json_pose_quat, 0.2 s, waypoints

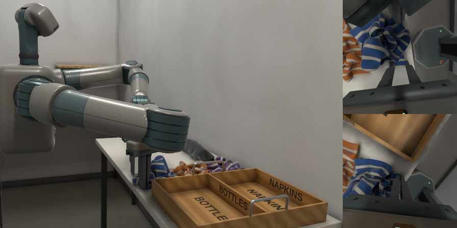R 409 -237 13, 1 0 -100, -93 -38 -1, 4. L 436 -92 21, 0 0 -100, -100 6 0, 38. Base. Camera 47 -1274 445, 40 90 -16, 92 -40 4
{"right": {"position": [0.409, -0.237, 0.013], "rotation": [0.002, -0.829, 0.559, -0.002], "gripper": 0.004}, "left": {"position": [0.436, -0.092, 0.021], "rotation": [0.001, -0.687, 0.726, -0.002], "gripper": 0.038}, "base": [0.000, 0.000, 0.000]}

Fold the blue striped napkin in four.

{"right": {"rotation": [0.000, -0.829, 0.559, 0.001], "gripper": 0.007}, "left": {"position": [0.437, -0.091, 0.021], "rotation": [0.001, -0.690, 0.724, 0.000]}}
